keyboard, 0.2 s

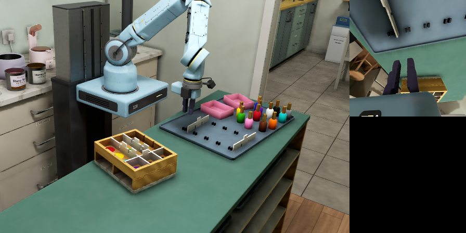R 93 533 1246, 0 100 0, 78 0 -63, 15. Base. Camera 1524, 3 41 91, 100 -7 0

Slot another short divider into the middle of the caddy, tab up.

> d21 f3 w41 q1
